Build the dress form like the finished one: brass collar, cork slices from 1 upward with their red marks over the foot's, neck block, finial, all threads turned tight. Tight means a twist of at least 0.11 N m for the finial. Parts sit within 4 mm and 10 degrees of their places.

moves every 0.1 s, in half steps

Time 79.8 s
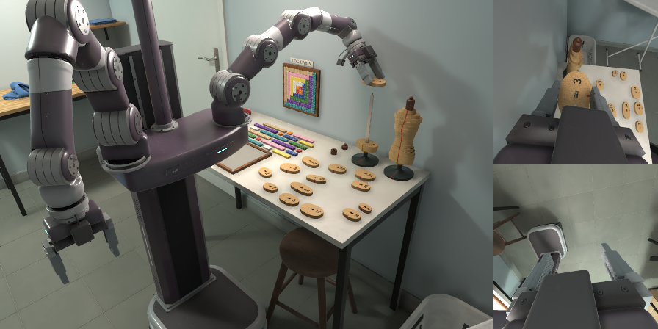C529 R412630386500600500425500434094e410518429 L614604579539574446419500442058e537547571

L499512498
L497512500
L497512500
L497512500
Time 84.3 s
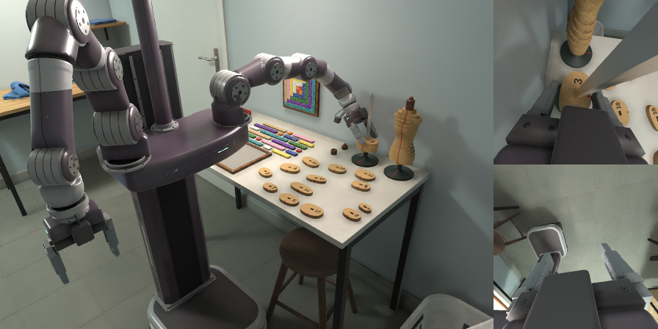C529 R412630386500600500425500434094e410518429 L614665579539574446419500441067e544584576

L492490503
L484474518
L467458529500498500497
L442448530497494502500
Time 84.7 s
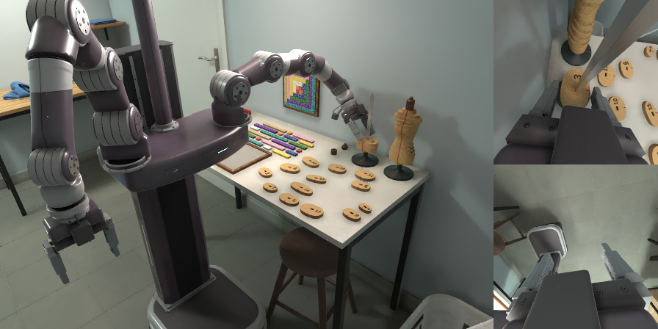C529 R412630386500600500425500434094e410518429 L610661582539574446419500441064e542579578

L420454515495494504500
L406478485496498501500
L406502459499502498500
L414514446502504499500
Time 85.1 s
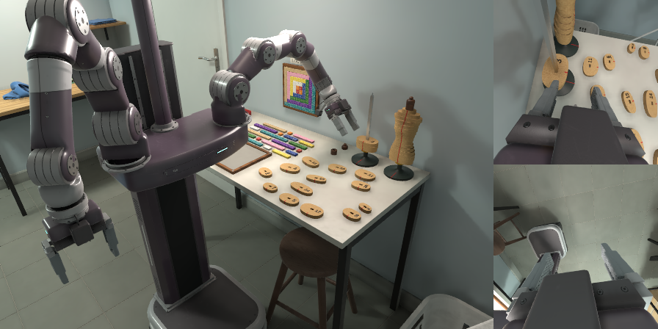C529 R411630386500600500425500434094e410518429 L593656580541573445421499439064e534563579

L429516446503506500500
L448512457503506500500
L466506471
L480504485501502502500
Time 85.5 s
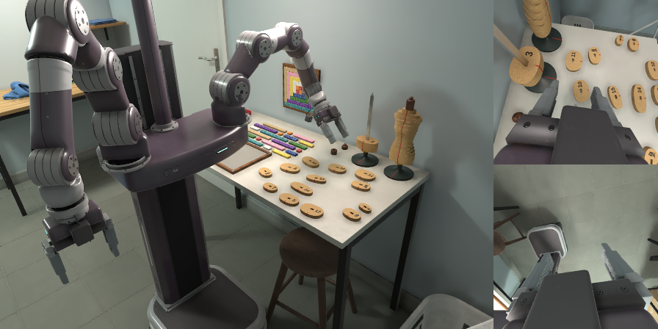C529 R412630386500600500425500434094e410518429 L582658571540574446419500441064e531557577

L489502493501502502500
L495500497
hold
hold
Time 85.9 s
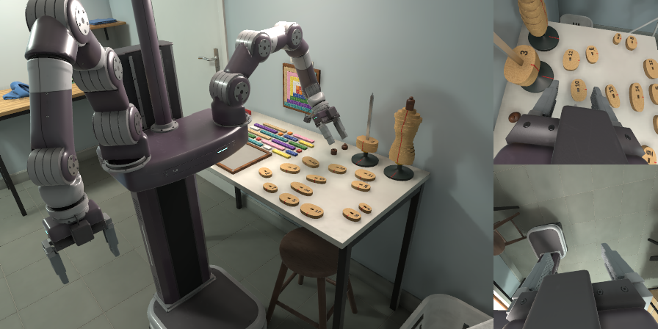C529 R412630386500600500425500434094e410518429 L580659570539574446419500441064e531556577

B497500500
B486500501
B471501501
B462502501
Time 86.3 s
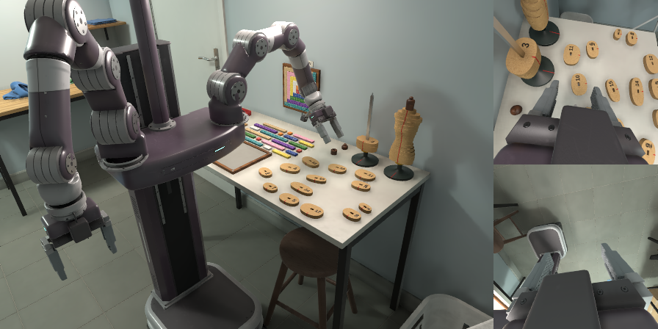C529 R407630391500600500425500434094e406518433 L576659576539575446419500441064e527556581

B464501501
B477500501
hold
hold
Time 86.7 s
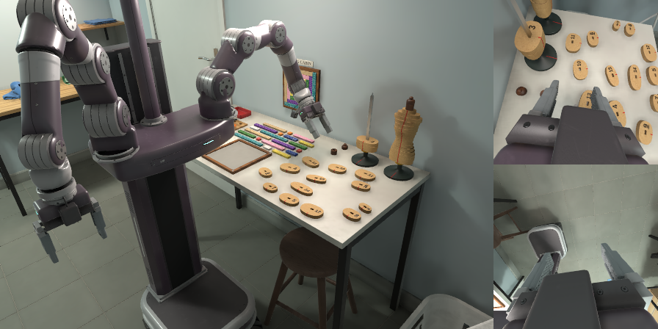C529 R400629400501600499425500434094e400518441 L569658585540574445419500441064e520557589

hold
hold
hold
hold
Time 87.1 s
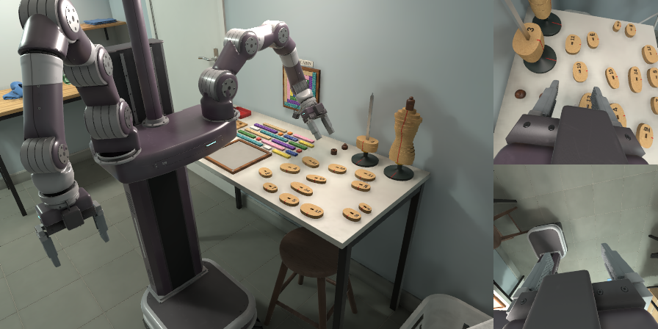C529 R402629398500600500425500434094e400518441 L570659583539574446419500441064e521556589

hold
hold
hold
hold
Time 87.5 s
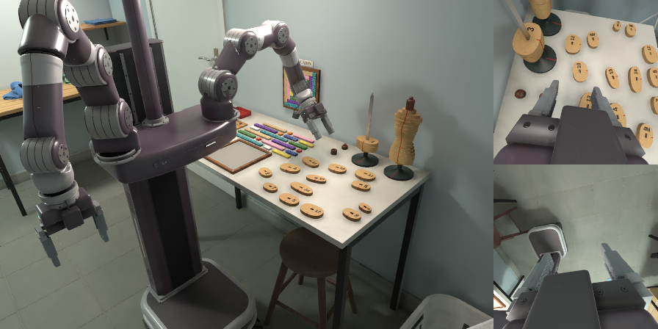C529 R402630398500600500425500434094e400518441 L570659583539574446419500441064e520556589

L481504492499496498500
L459514484496490495500
L433524474495484494500
L414534466495478494500
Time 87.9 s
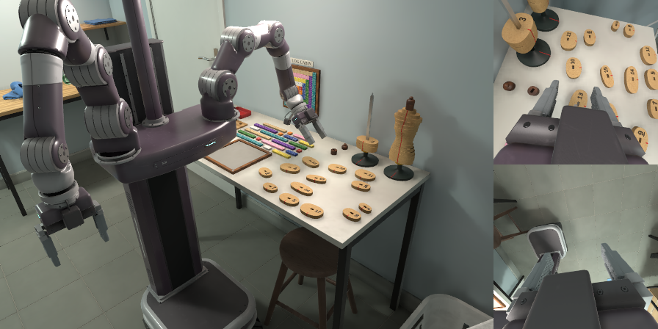C529 R402630398500600500425500434094e400518441 L560663579547571448425501434064e517556590

L402540463498474497500
L399542463500474503500
L414536469502478506500
L432530475503482508500
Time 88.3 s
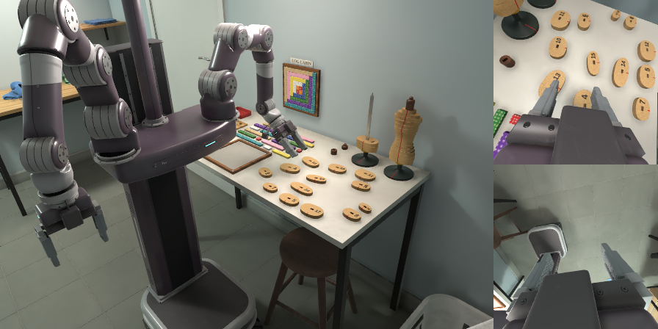C529 R402630398500600500425500434094e400518441 L541671571555572457438501422064e507559592

L453522486502488506500
L468516489502494503500
L481510495502496503500
L488506497
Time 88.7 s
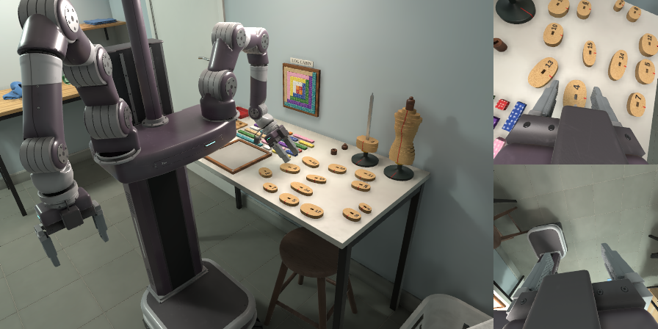C529 R402630398500600500425500434094e400518441 L535674569555574461442500418064e503562592

L493502498
L495500497
hold
hold
L500500500
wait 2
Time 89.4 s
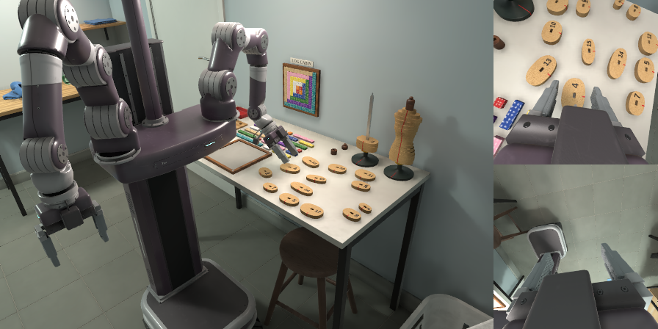C529 R402630398500600500425500434094e400518441 L534674569555574461442500418064e503562592

hold
L500514497
L500530497
L502538499
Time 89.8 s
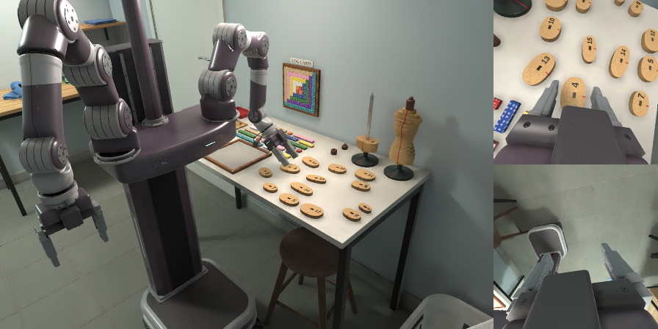C529 R402630398500600500425500434094e400518441 L534679568555574461442500418064e503565593

L500536500501502502500
L499530498
L499522498
L499512498
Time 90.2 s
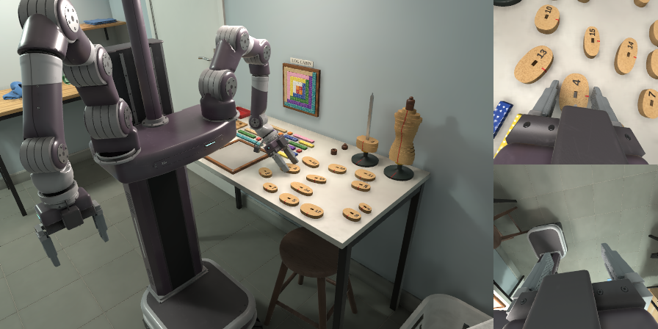C529 R402630398500600500425500434094e400518441 L534685568554574461441500419064e505572594

L500506500
hold
hold
L500500500500500500481
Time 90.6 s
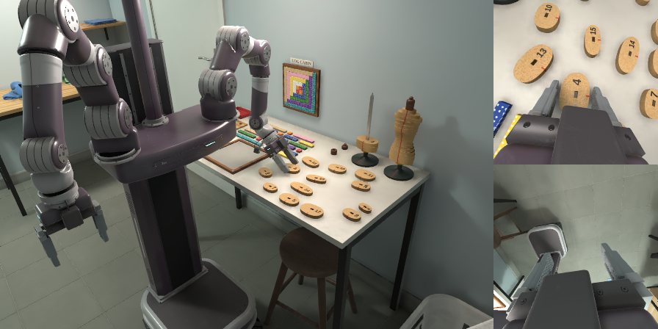C529 R402630398500600500425500434094e400518441 L534685568554575461441500419064e505573594

hold
hold
hold
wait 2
L499476498
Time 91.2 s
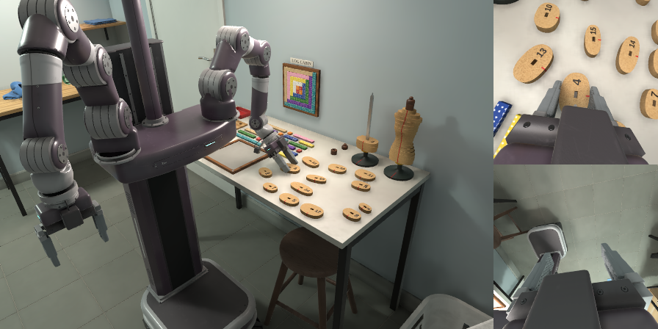C529 R402630398500600500425500434094e400518441 L534685568554575461441500419055e505573594

L500448500
L513418500499502496500
L528396500498506491500
L552390502497512487500
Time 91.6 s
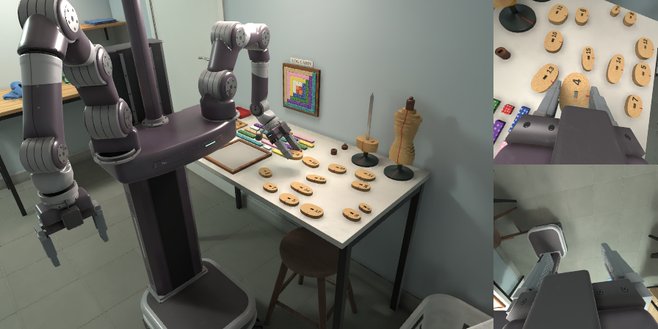C529 R402630398500600500425500434094e400518441 L538667569556573460440502420055e504558590

L574394503496516482500
L586398506494518482500
L589400506493516485500
L589400506493516488500
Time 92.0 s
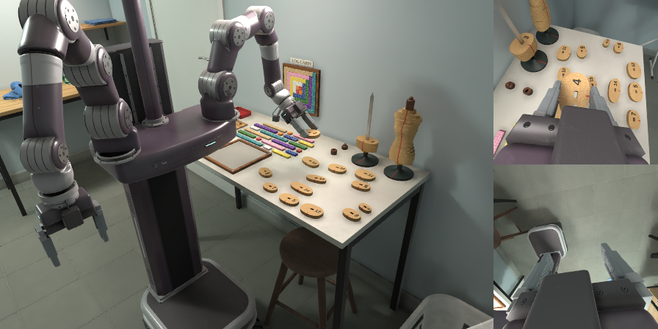C529 R402630398500600500425500434094e400518441 L554648570558566452432506427055e508543584

L589402506494514489500
L591404505494514492500
L592404506495516494500
L590408508498516497500
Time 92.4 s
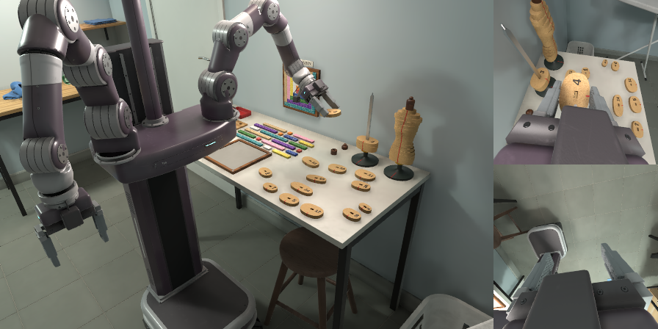C529 R402630398500600500425500434094e400518441 L575626572554561443424507436055e512536579

L590410508500514500500
L590416510502510503500
L590424510503508508500
L588438512505506509500
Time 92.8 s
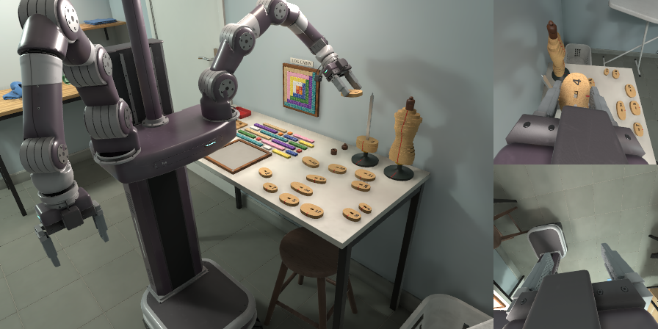C529 R402630398500600500425500434094e400518441 L595610575546565440418504443055e518535576

L584452513507504509500
L577466513509500511500
L568476512509496511500
L547486508506496508500
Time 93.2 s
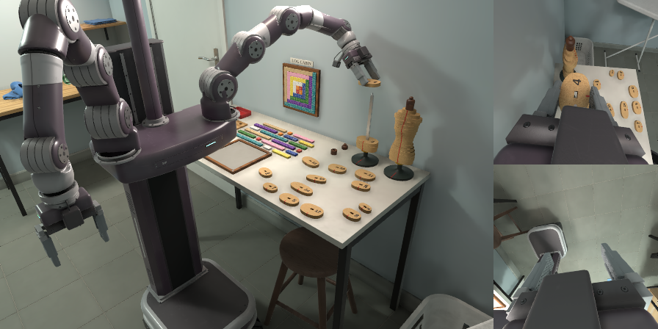C529 R402630398500600500425500434094e400518441 L609604578540572443418501443055e528544576

L527494504502496503500
L512498503501498502500
L506496501
L501498502
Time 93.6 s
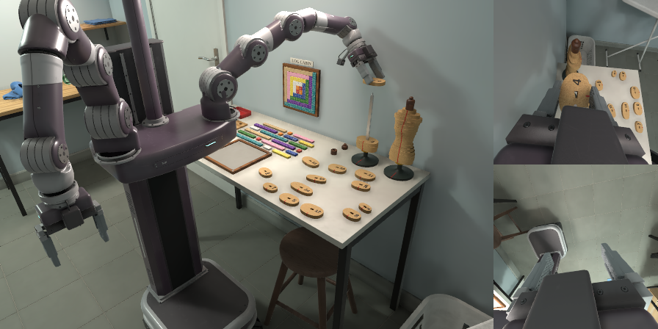C529 R402630398500600500425500434094e400518441 L614603579539574445419500442055e532548577

L500498500500498500500
hold
hold
hold
hold
hold
L497496500
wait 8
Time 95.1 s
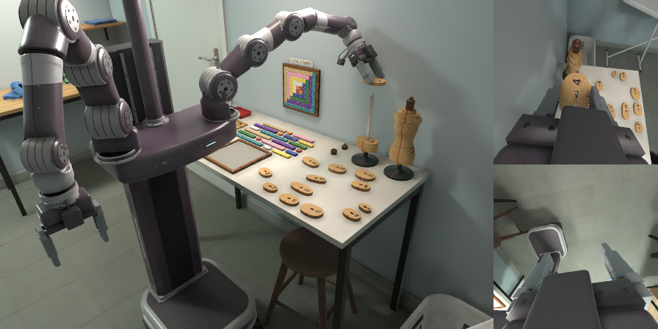C529 R402630398500600500425500434094e400518441 L614603579539574446419500441055e532548576

L496504501
L497512502502502499500
L497514502
L498514501500500500500
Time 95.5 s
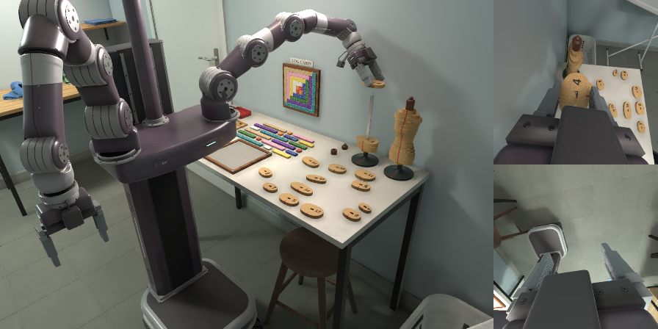C529 R402630398500600500425500434094e400518441 L614606579539574446419500442055e532549577

L498514501
L497512500
L496512501
L497512500
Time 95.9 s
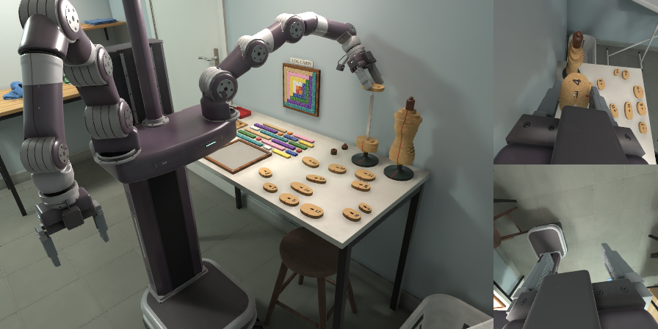C529 R402630398500600500425500434094e400518441 L613609579539574445419500442055e532550577

L497512500
L497512500
L497512500
L497514500
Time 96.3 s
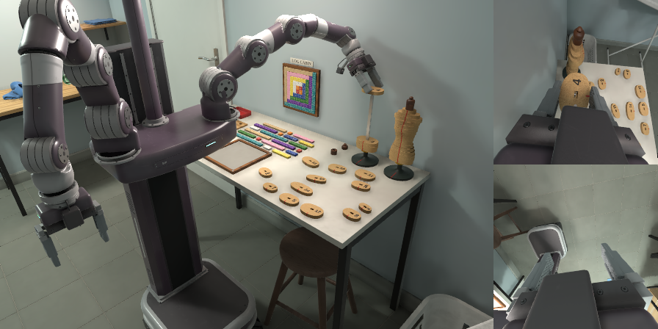C529 R402630398500600500425500434094e400518441 L613612579539574446419500442055e533551577

L497514500
L497512500
L498508501
L497506500
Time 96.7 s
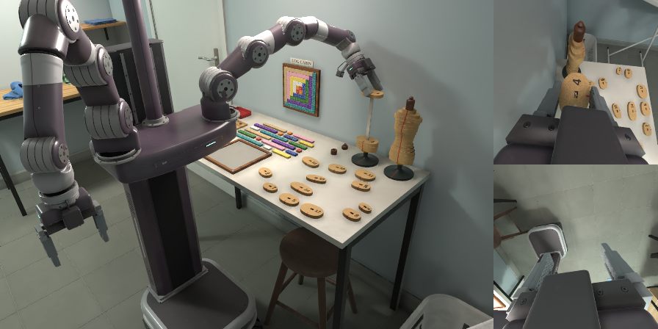C529 R402630398500600500425500434094e400518441 L613615579539574445419500442055e533553578

L497502500
hold
L497498500
hold
L497502500
L497522500
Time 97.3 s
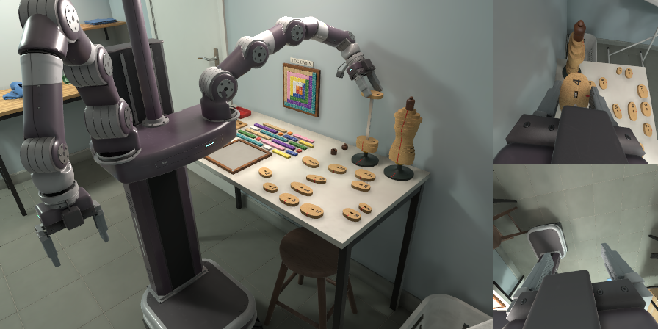C529 R402630398500600500425500434094e400518441 L613616579539574445419500442055e533553578

L497550500
L497582500
L497606500
L497616500
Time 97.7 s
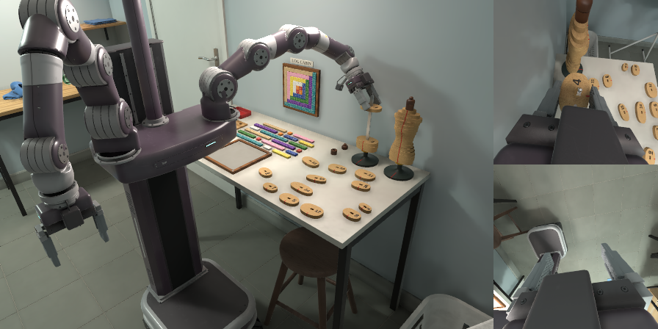C529 R402630398500600500425500434094e400518441 L613629579539574445418500442055e536561579

L497614500
L497606500
L497594500
L497568500
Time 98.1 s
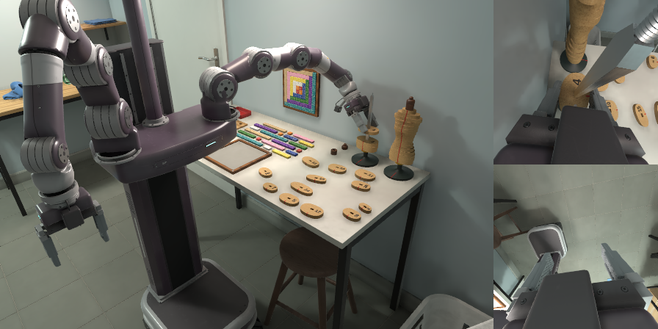C529 R402630398500600500425500434094e400518441 L613655579539574445418500442055e539577581

L497544500
L497524500
L497512500
hold
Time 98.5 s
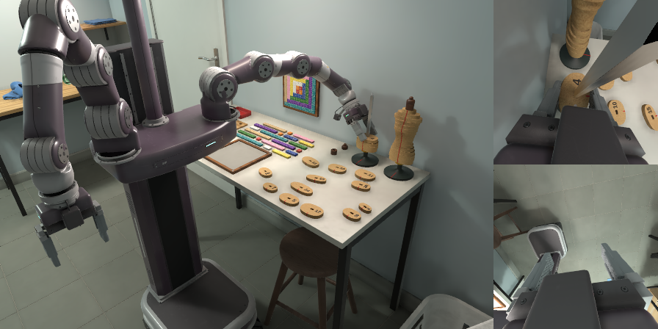C529 R402630398500600500425500434094e400518441 L613662579539574445419500442055e539583581

hold
L496500498500500500510
L496500498500500500509
hold
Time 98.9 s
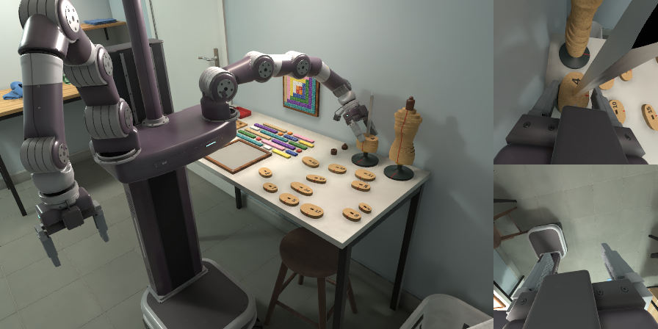C529 R402630398500600500425500434094e400518441 L613662579539574445419500442064e539583581

L500496500
L497494502
L490480513
L477462526
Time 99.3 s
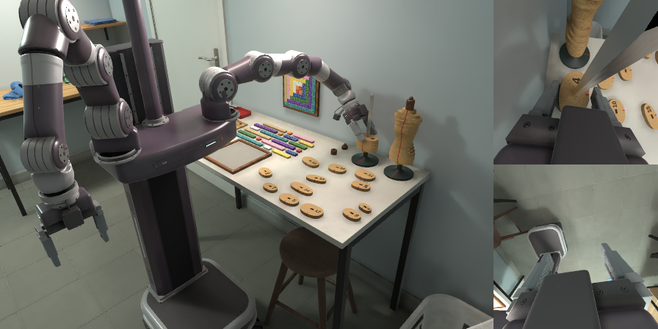C529 R402630398500600500425500434094e400518441 L613662579539574445419500442064e539582581

L454444532493496501500
L429440526484490500495
L411460494474482500500
L402486457467476500500
